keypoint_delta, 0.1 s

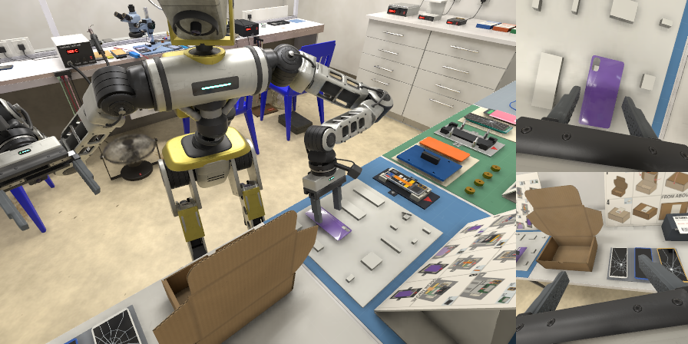R -350 358 364, 65 52 -55, -62 -5 -78, 110. L 191 560 541, 19 95 -25, -79 0 -61, 66. Base. Camera 609, 0 62 79, 100 0 0

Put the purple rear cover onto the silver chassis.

R500500500 L500504500 B500500500
